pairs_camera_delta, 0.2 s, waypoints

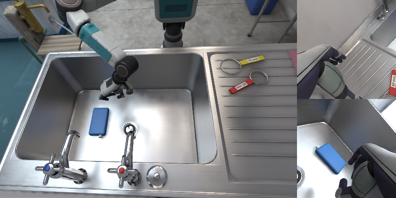R -168 0 838, 8 47 88, -98 20 -2, 20, tips 17 21 105, 17 75 105, 6 36 87, -8 31 79, -18 32 71. L 421 -140 459, 8 48 87, 23 -86 46, 93, tips 15 10 122, 21 -103 119, 4 -105 123, -13 -106 119, -28 -102 98. Camera 886, -8 -49 -87

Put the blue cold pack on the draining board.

R: position x=-39 y=+32 z=+20 rotation rx=-0.2 ry=+1.9 rz=+3.5 grip=+1 thumb thumb_x=+0 thumb_y=+0 thumb_z=+0 index index_x=+0 index_y=+0 index_z=+0 middle middle_x=+0 middle_y=+0 middle_z=+0 ring ring_x=+0 ring_y=+0 ring_z=+0 little little_x=+0 little_y=+0 little_z=+0 | L: position x=+0 y=+0 z=+0
